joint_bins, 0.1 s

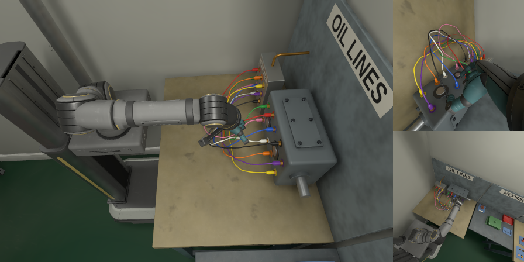R joints 78 50 81 84 -26 60 -115, 543 -165 226, 59 -26 -76, -2 94 -34, 35, tips 13 7 94, 13 72 94, 5 36 62. Torso joints 570. Base. Camera 431 -516 810, -5 54 -84, 100 -1 -7

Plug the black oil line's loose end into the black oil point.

140 125 136 135 131 129 127 111 128 128 128 128 128 128 128 128 128 128 128 128 128
